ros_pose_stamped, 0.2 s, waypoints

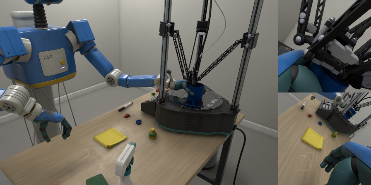R 516 -270 148, 0 0 -100, 39 92 0, 42, tips 15 18 124, 21 75 126, 4 76 125. L 816 392 195, 90 -40 -17, -40 -92 0, 67, tips 16 -5 125, 21 -89 126, 4 -86 125. Base. Camera 1169 -613 644, -54 73 -41, 80 60 2
right_pose: {position: {x: 0.5156, y: -0.2704, z: 0.1478}, orientation: {x: 0.197, y: 0.980, z: 0.000, w: 0.001}}
right_gripper: {position: 0.0424}
right_thumb: {thumb_x: 0.0151, thumb_y: 0.0181, thumb_z: 0.1241}
right_index: {index_x: 0.0211, index_y: 0.0753, index_z: 0.1257}
right_middle: {middle_x: 0.0040, middle_y: 0.0756, middle_z: 0.1253}
left_pose: {position: {x: 0.8164, y: 0.3925, z: 0.1945}, orientation: {x: 0.748, y: -0.156, z: 0.631, w: 0.135}}
left_gripper: {position: 0.0673}
left_thumb: {thumb_x: 0.0157, thumb_y: -0.0052, thumb_z: 0.1249}
left_index: {index_x: 0.0207, index_y: -0.0891, index_z: 0.1262}
left_middle: {middle_x: 0.0044, middle_y: -0.0858, middle_z: 0.1252}
base: {forward: 0.0000, left: 0.0000, turn_left: 0.000}

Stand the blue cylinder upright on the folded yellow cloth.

right_thumb: {thumb_x: 0.0151, thumb_y: 0.0179, thumb_z: 0.1240}
right_index: {index_x: 0.0211, index_y: 0.0752, index_z: 0.1257}
right_middle: {middle_x: 0.0039, middle_y: 0.0759, middle_z: 0.1251}
left_pose: {position: {x: 0.7975, y: 0.3960, z: 0.1960}, orientation: {x: 0.748, y: -0.156, z: 0.631, w: 0.135}}
left_gripper: {position: 0.0517}
left_thumb: {thumb_x: 0.0155, thumb_y: -0.0251, thumb_z: 0.1243}
left_index: {index_x: 0.0207, index_y: -0.0802, index_z: 0.1267}
left_middle: {middle_x: 0.0044, middle_y: -0.0714, middle_z: 0.1224}
